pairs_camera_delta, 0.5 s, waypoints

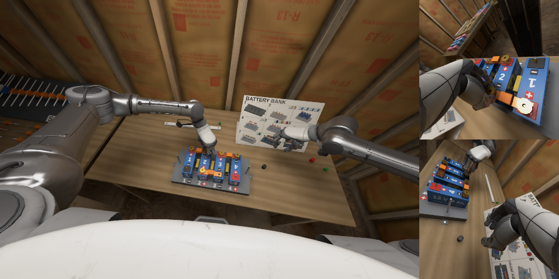R 340 37 664, 0 56 83, -78 -52 35, 29, tips 15 28 134, 26 73 135, 7 73 135, -11 44 71. L -16 54 731, 1 56 83, -63 -64 44, 14, tips 16 -35 133, 27 -67 135, 6 -64 134, -11 -47 60. Base. Head 5 55. Camera 760, 0 -57 -82

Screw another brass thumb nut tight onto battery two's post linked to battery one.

R: position x=+0 y=+1 z=-1 rotation rx=+0.1 ry=+0.0 rz=+0.0 grip=-1 thumb thumb_x=+0 thumb_y=+0 thumb_z=+0 index index_x=+0 index_y=+0 index_z=+1 middle middle_x=+0 middle_y=+1 middle_z=+0 ring ring_x=+0 ring_y=+0 ring_z=-1 | L: position x=+0 y=+2 z=-2 rotation rx=-0.2 ry=+34.3 rz=+51.1 grip=-14 thumb thumb_x=+2 thumb_y=-36 thumb_z=-17 index index_x=-5 index_y=+20 index_z=-8 middle middle_x=+0 middle_y=+16 middle_z=-7 ring ring_x=+0 ring_y=+0 ring_z=+0 | base forward=+0 left=+0 turn_left=+0.0 | head pan=+0.1 tilt=+0.0
